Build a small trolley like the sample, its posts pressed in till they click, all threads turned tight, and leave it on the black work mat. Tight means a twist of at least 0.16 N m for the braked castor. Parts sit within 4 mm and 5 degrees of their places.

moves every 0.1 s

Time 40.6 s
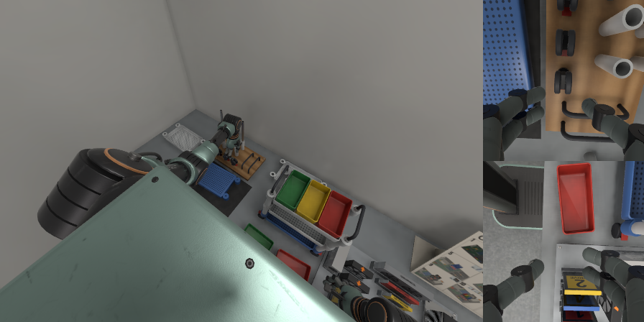C556 R571674235489599512552495585042t500470645i512529647m488529647e534621161 L489687392500600500561501579040t500529645i512473646m488471646e457615321 E537555

hold
L500508500499503500500
L501516501499505500500
L501520500500501499500
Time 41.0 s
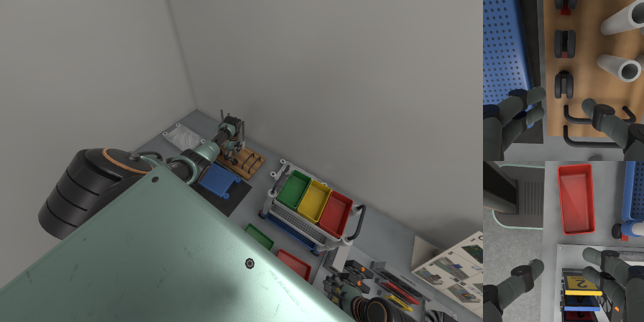C556 R571674235490599512552495585042t500470645i512529647m488529647e534621161 L489692393500600499564501576040t500529645i512473646m488471646e459614322 E537555

L500518498502497499500
L499511497502496500500
hold
L500499499
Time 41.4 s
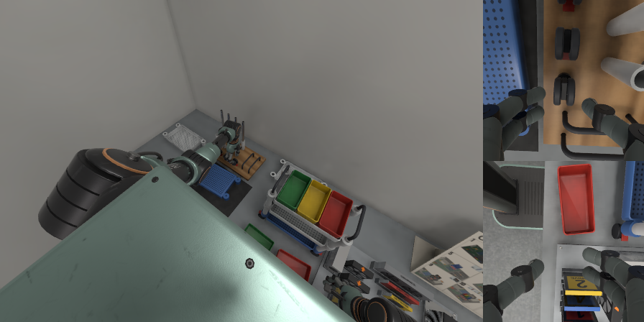C556 R571674235490599512552495585042t500470645i512529647m488529647e534621161 L489696393500600500561500579040t500529645i512473646m488471646e460614322 E537555

hold
L501500500
L501508499
L501517499
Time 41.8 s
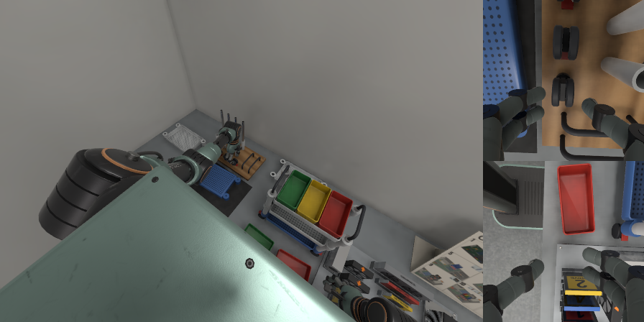C556 R571674235489599512552495585042t500470645i512529647m488529647e534621161 L489698393500600500561500579040t500529645i512473646m488471646e461614322 E537555

L500521498
L500518499500500500500
L500511499
hold
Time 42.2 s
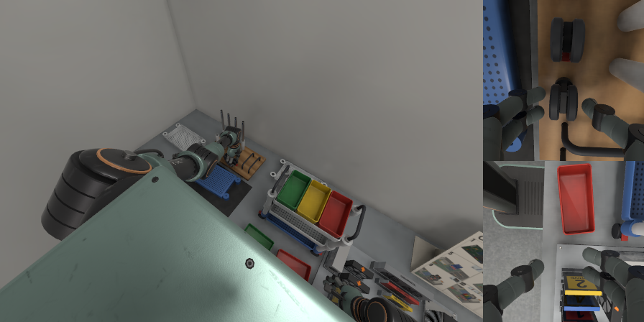C556 R571674235490599512552495585042t500470645i512529647m488529647e534621161 L489705393500600500561500579040t500529645i512473646m488471646e466610325 E537555

L500499499
Lt500496500i500504500m500503500
Lm500504500
Lt500496500i500505500
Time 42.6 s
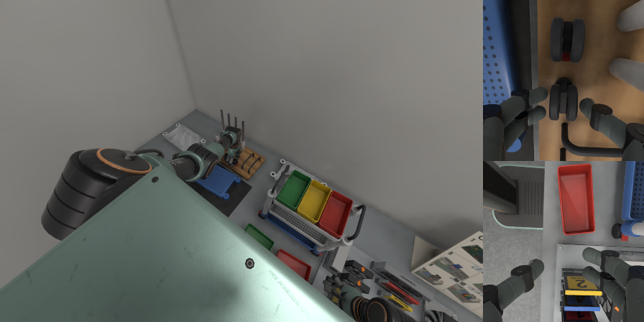C556 R571674235490599512552495585042t500470645i512529647m488529647e534621161 L489705392500600500561500579034t500526645i512475646m488474646e466610325 E537555

Lt500496500i500505500m500504500
Lt500496500i500504500m500504500
Lt500496500i500504500
Lt500496500i500505500m500504500
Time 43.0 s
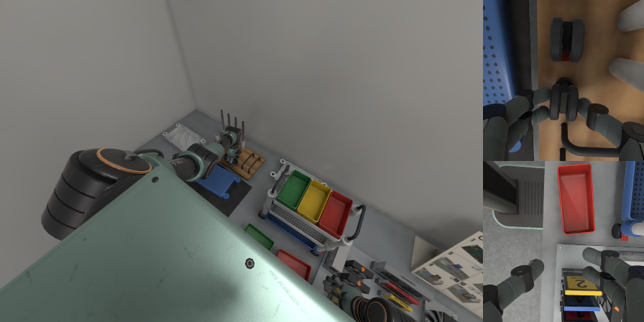C556 R571674235489599512552495585042t500470645i512529647m488529647e534621161 L489705392500600500561500579027t500522645i512479647m488478646e466610325 E537555

Lt500501500i500499500
Li500499500m500504501
Lt500495499i500504499m500502500
Lt500485495i500512496m500508497
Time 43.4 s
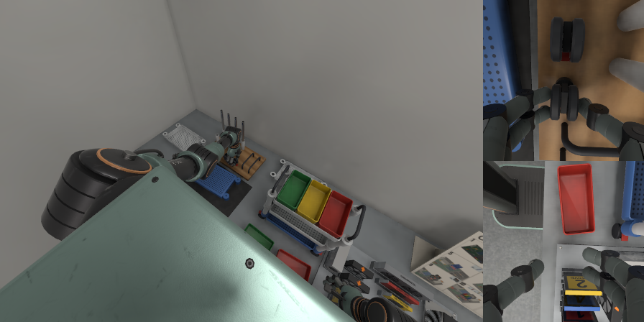C556 R571674235489599512552495585042t500470645i512529647m488529647e534621161 L489705392500600500561500579025t500522645i512480647m488480647e466610325 E537555

Lt500477491i500518494m500515494
Lt500477490i500519493m500517493
Li500519493
Lm500517494
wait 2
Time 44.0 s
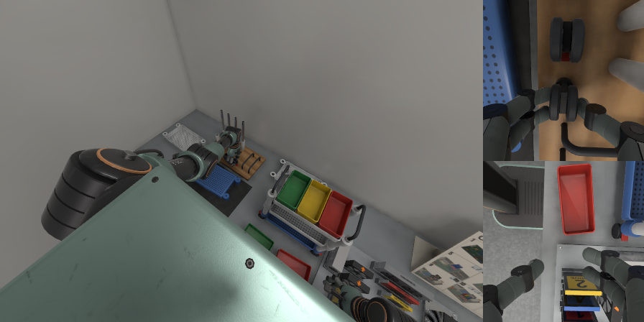C556 R571674235490599512552495585042t500470645i512529647m488529647e534621161 L489705392500600500561500579022t500520645i512481646m488480646e466610325 E537555

L500488499500501500500
L500478498500505500500
L499473492500519501500
L498475486500533503500
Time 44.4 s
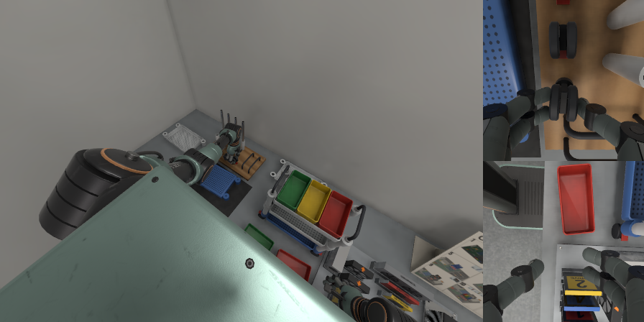C556 R571674235489599512552495585042t500470645i512529647m488529647e534621161 L490699392500600500565500576022t500520645i512481646m488480646e461614321 E537555

L496479481500543503500
L494483478499547502500
L491488474499548501500
L491492471499548501500
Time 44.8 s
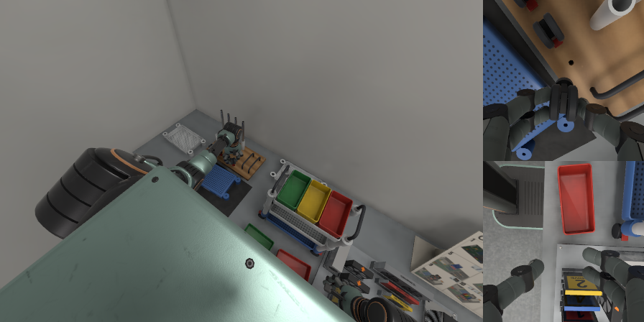C556 R571674235489599512552495585042t500470645i512529647m488529647e534621161 L487691383496600501599503517022t500520645i512481646m488480646e452620313 E537555

L491495468498549500500
L492496467498549500500
L492497466498548500500
L492498465498549500500
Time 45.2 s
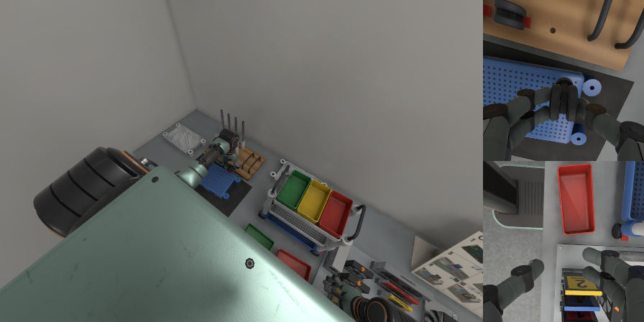C556 R571674235489599512552495585042t500470645i512529647m488529647e534621161 L484690372497600502590503457022t500520645i512481646m488480646e443625302 E537555

L492499465498549499500
L492500464498549499500
L492501463499549499500
L492502464499549500500
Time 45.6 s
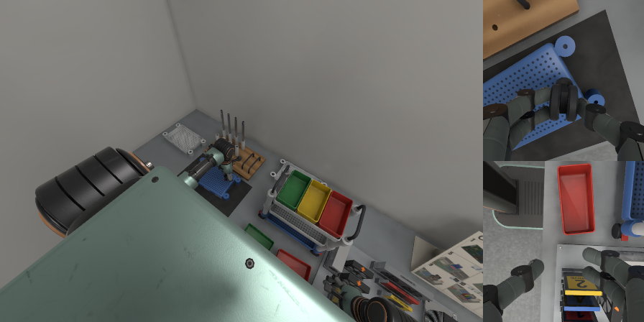C556 R571674235489599512552495585042t500470645i512529647m488529647e534621161 L481690355499600501533501406022t500520645i512481646m488480646e433626292 E537555

L492503466499548500500
L493505468499548500500
L494508472499546499500
L495511479499540499500
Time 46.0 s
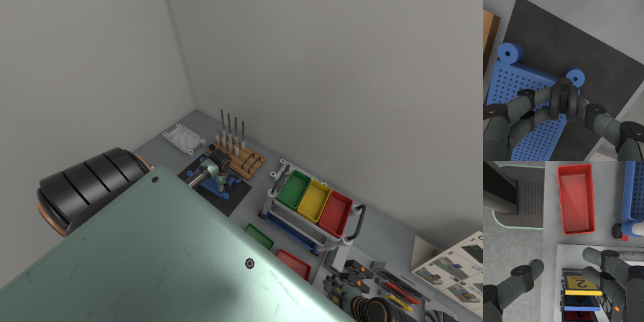C556 R571674236489599512552495585042t500470645i512529647m488529647e535621162 L478692344499600501475501403022t500520645i512481646m488480646e427626282 E537555

L497514486499528500500
L498516493499514500500
L500511497
L500505499500501500500
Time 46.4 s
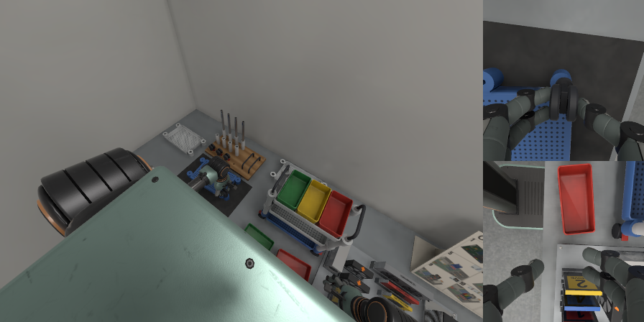C556 R571674236490599512552495585042t500470645i512529647m488529647e535621162 L477698339500600499444500417022t500520645i512481646m488480646e427627279 E537555

hold
hold
L499499500
L499500501501500499500
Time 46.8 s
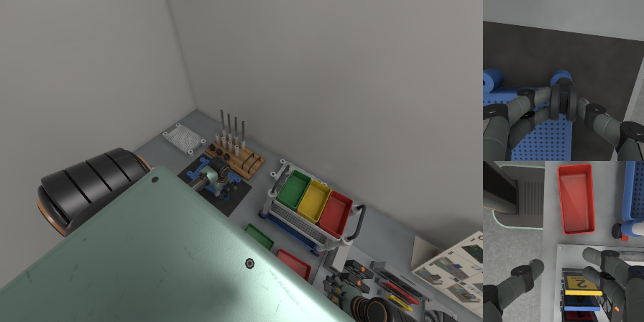C556 R571674236490599512552495585042t500470645i512529647m488529647e535621162 L477699339500600500444500417022t500520645i512481646m488480646e428627279 E537555

L499502503
L499504503
L500504502
L500505500
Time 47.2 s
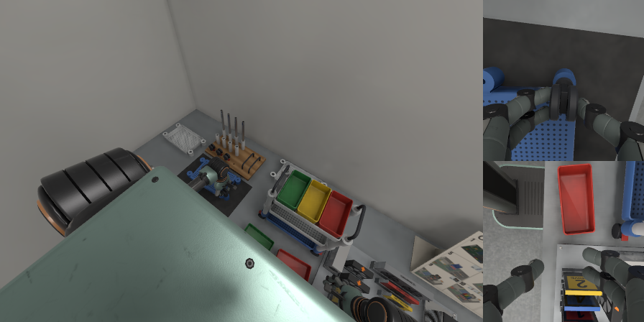C556 R571674235490599512552495585042t500470645i512529647m488529647e535621161 L477700340501600500444501417022t500520645i512481646m488480646e427627279 E537555

L500505499
L500504499
hold
L500499499
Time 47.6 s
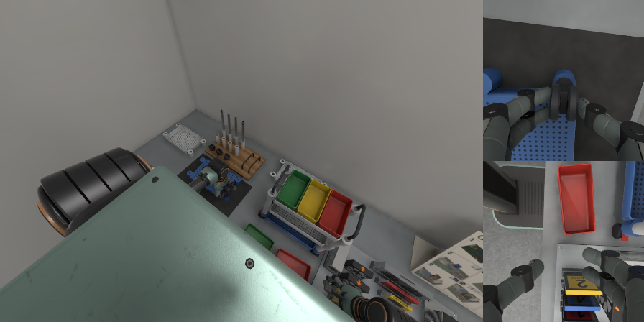C556 R571674236490599512552495585042t500470645i512529647m488529647e535621162 L477701341501600501444501417022t500520645i512481646m488480646e428627279 E537555

hold
hold
hold
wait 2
L501499501500523500500
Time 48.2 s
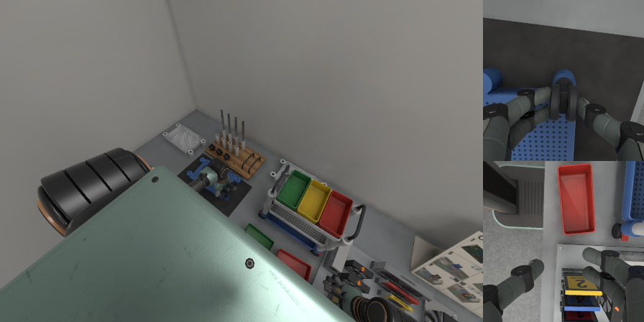C556 R571674236490599512552495585042t500470645i512529647m488529647e535621162 L477701340501600501444501417022t500520645i512481646m488480646e428627279 E537555

L502499502500546500500
L503499503500559500500
L504499502500559500500
L504499501500559500500
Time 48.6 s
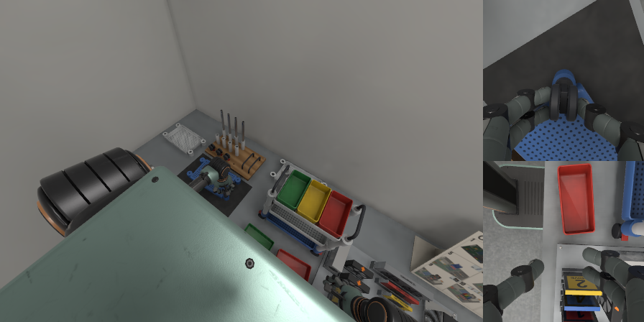C556 R571674236489599512552495585042t500470645i512529647m488529647e534621162 L478701341501600500403501474022t500520645i512481646m488480646e429627280 E537555

L504499501500559500500
L503499500500543500500
L502499500500520500500
L500499500500505500500
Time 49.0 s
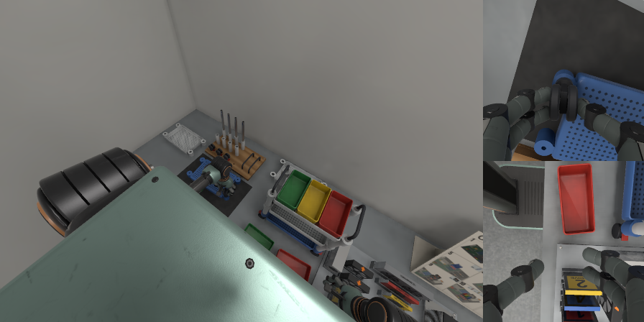C556 R571674236489599512552495585042t500470645i512529647m488529647e534621162 L479701341501600499405501532022t500520645i512481646m488480646e431628280 E537555

L500499500
Li500520492m500516494
Lt500480491i500518493m500514495
R502493501500500501500 Lt500491497i500508497m500507498
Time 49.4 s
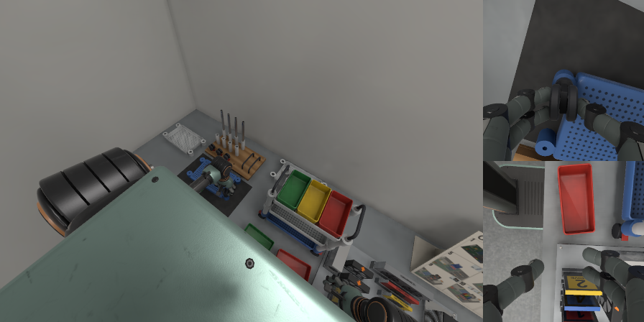C556 R571674236489599512552495585042t500470645i512529647m488529647e534621162 L479701341501600499406501533022t500520645i512481646m488480646e431628280 E537555

R504485504499500502500 L500498500t500501500i500499500m500499500
R502479502499500501500 L500490500t500502500i500498500m500498500
R498478498500500499500 L500480500501499500500t500500499i500501500m500501500
R496484495 L500475504501486500500t500500499i500499500m500499500
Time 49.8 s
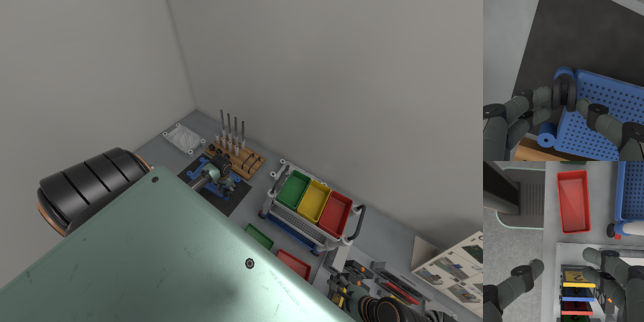C556 R571666236489599512552496585042t500470645i512529647m488529647e538622162 L479696341501600500405501531026t500522645i512479647m488479646e429627280 E537555

R497493496501500499500 L499479508500469500500t500503500i500497500m500496500
L500484514500457501500t500507501i500493500m500494500
L501487519500451501500
L501489523500449501500m500496500
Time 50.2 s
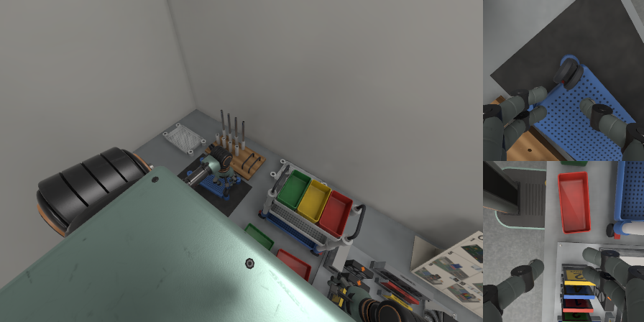C556 R571665236490599513552495585042t500470645i512529647m488529647e538621161 L480690348500600500404500471037t500527645i512473647m488474646e429626286 E537555

L500491524500449501500t500502500
L499492524500449501500
L499492525501448500500t500501500
L499492525501448500500
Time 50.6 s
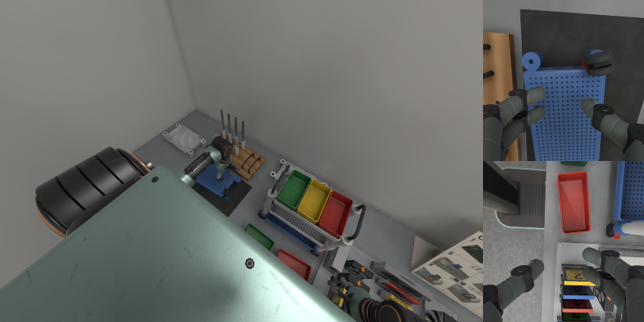C556 R571665235490599512552495585042t500470645i512529647m488529647e538621161 L479687359499600500448500415039t500529645i512472647m488472646e431625294 E537555

L499493526501449501500
L498493526500450501500
L498493527500449500500
L498492527501448500500
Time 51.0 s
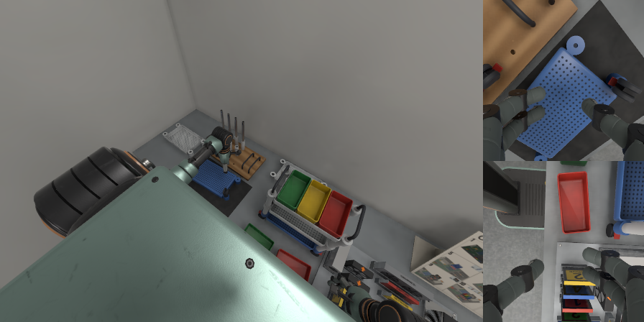C556 R571665235490599512552495585042t500470645i512529647m488529647e538621160 L479685370499600499516499401040t500529645i512472647m488472646e435623303 E537555

L498492526501449501500
L498492525501449501500
L498492525501448500500
L497492524501449500500
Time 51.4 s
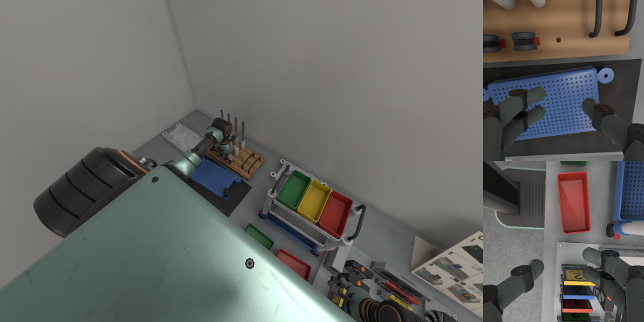C556 R571665235490599512552495585042t500470645i512529647m488529647e538621160 L478682380499600499578500437040t500529645i512472647m488472646e439620311 E537555

L497491525501449500500
L497490524501449500500
L497490524501448500500
L497491522501450500500
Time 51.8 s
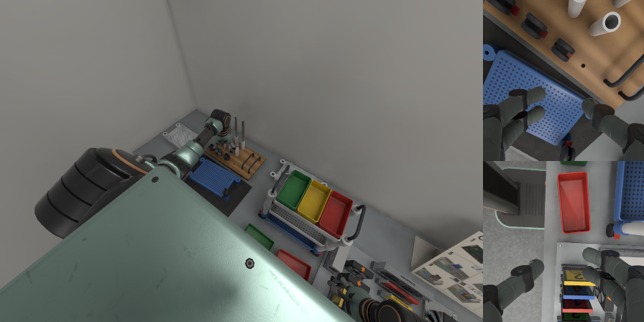C556 R571665235490599512552495585042t500470645i512529647m488529647e538621160 L477678391500600499600500504040t500529645i512472647m488472646e443615319 E537555

L497491523501449500500
L497491521501451500500
L497491520501454500500
L497493515501463500500
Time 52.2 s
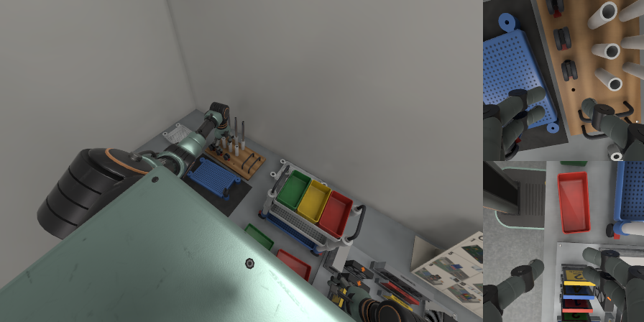C556 R571665235490599512552495585042t500470645i512529647m488529647e537621160 L476675400501600499576500565040t500529645i512472647m488472646e446611325 E537555

L497494511501471500500
L498496506501483500500
hold
hold
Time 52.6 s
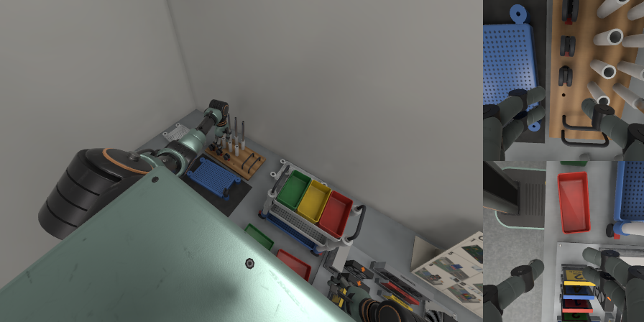C556 R571665235490599512552495585042t500470645i512529647m488529647e537621160 L475674402501600500561499579040t500529645i512472647m488472646e448609327 E537555

L500499498500500501500
hold
L501499499500500500500
hold
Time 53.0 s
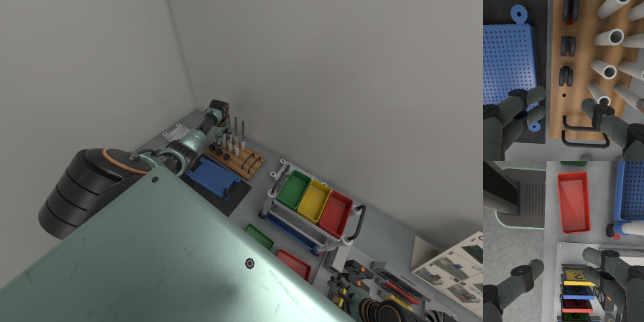C556 R571665235490599512552495585042t500470645i512529647m488529647e537621160 L475675402500600500561500580040t500529645i512472647m488472646e448609327 E537555

R500503499e500504502 L500502499e500503500
R500510499e499511502 L500509499e500511500
R500518499e499519501 L499518498e500519500
R500523499e499523501 L500523499e501523500
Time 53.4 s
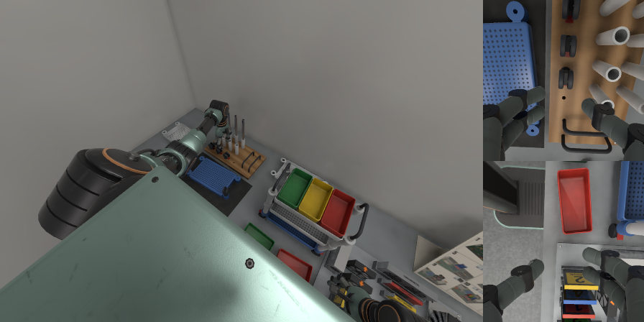C556 R571666235490599512552495585042t500470645i512529647m488529647e537621161 L475675402500600500561500579040t500529645i512472647m488472646e448609327 E537555

R500524499e499523501 L500523499e501523500
R500520499e501523500 L500519499e500522500
R500512499e502516500 L500510499e499515500
hold
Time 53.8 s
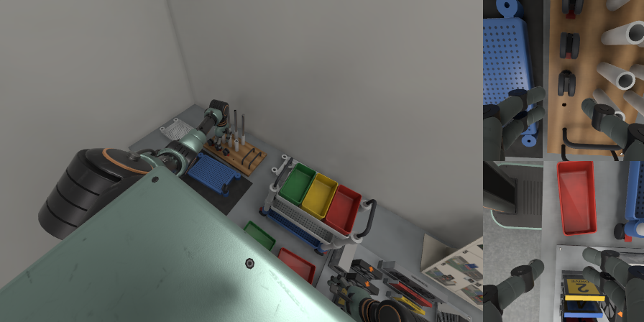C556 R571665235490599512552495585042t500470645i512529647m488529647e537621160 L475675402500600500561500579040t500529645i512472647m488472646e448609327 E537555

hold
hold
hold
L500500499
L501505499
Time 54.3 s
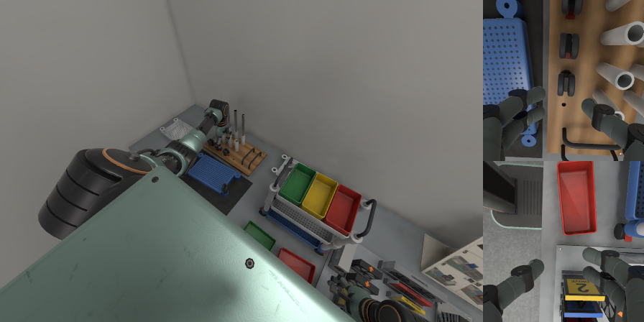C556 R571665235490599512552495585042t500470645i512529647m488529647e537621160 L475674402500600500561500579040t500529645i512472647m488472646e448609327 E537555

L502513499
L504519499500501500500
L504520500
L503515499
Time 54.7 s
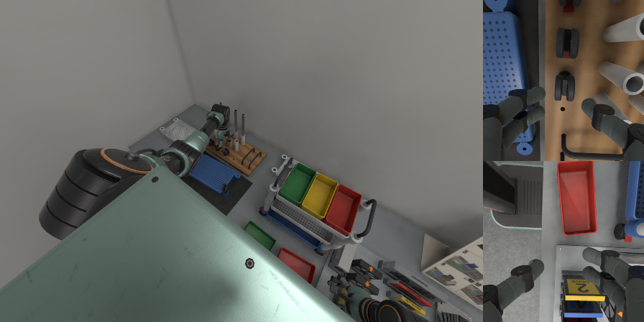C556 R571665235490599512552495585042t500470645i512529647m488529647e537621160 L476682402500600500561500579040t500529645i512472647m488472646e452609328 E537555

L501507499
R499499498
hold
hold
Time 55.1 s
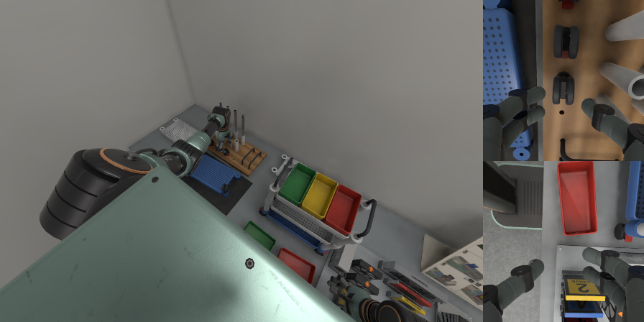C556 R571665235490599512552495585042t500470645i512529647m488529647e537621160 L477684402500600500561500579040t500529645i512472647m488472646e453609328 E537555

L500508499
L500517499
L500521499
L500517500
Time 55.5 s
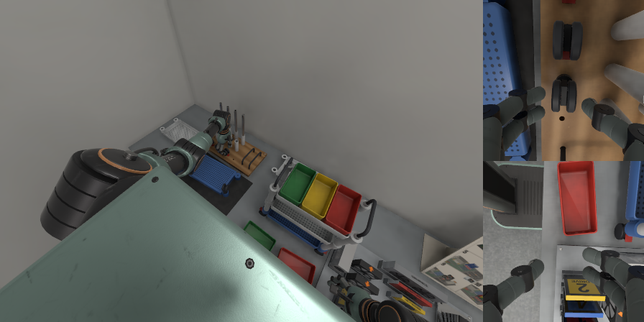C556 R571665235490599512552495585042t500470645i512529647m488529647e537621160 L477688402500600500561500579040t500529645i512472647m488472646e456608329 E537555

L500510499
hold
hold
Lt500496500i500504500m500504500
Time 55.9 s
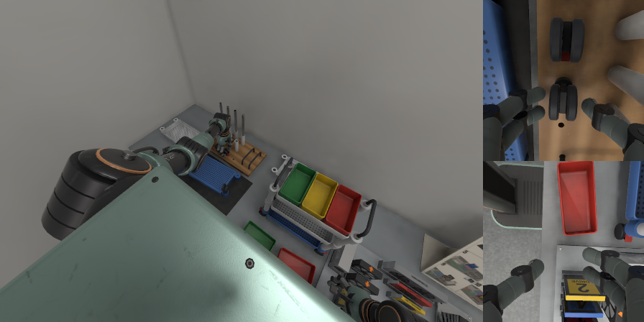C556 R571665235490599512552495585042t500470645i512529647m488529647e537621160 L477692402500600500561500579040t500529645i512472647m488472646e457607330 E537555

Lt500495500i500505500
Li500505500m500504500
Lt500495500i500505500m500504500
Lt500495500i500505500m500504500
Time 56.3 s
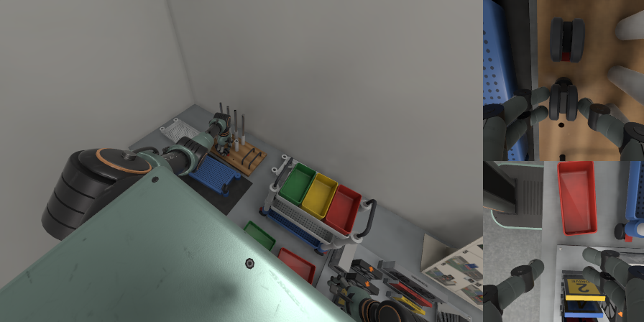C556 R571665235490599512552495585042t500470645i512529647m488529647e537621160 L477692402500600500561500579030t500524645i512478647m488476646e457607330 E537555

Li500505500m500504500
Lt500501500i500501500m500504500
Lt500499500i500501500m500499500
Lt500490497i500507498m500505499
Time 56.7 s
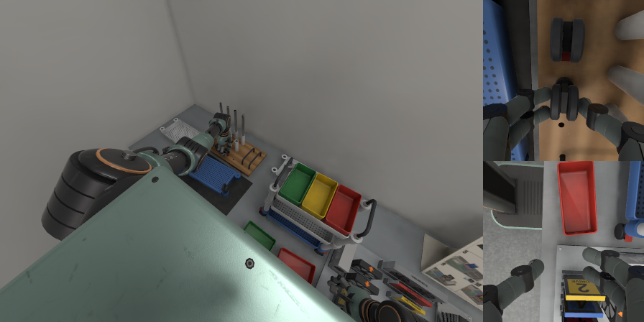C556 R571665235490599512552495585042t500470645i512529647m488529647e537621160 L477692402500600500561500579027t500523646i512479647m488479647e457607330 E537555

Lt500480493i500514495m500511496
Lt500476489i500519492m500518493
Lt500478490
Lt500478490i500520493m500518494
hold
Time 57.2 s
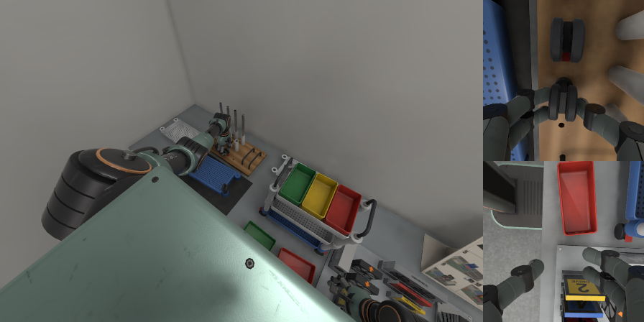C556 R571665235490599512552495585042t500470645i512529647m488529647e537621160 L477692402500600500561500579022t500519645i512480647m488479646e457607330 E537555

hold
L500488499500501500500
L499478497500505500500
L498475491499519500500
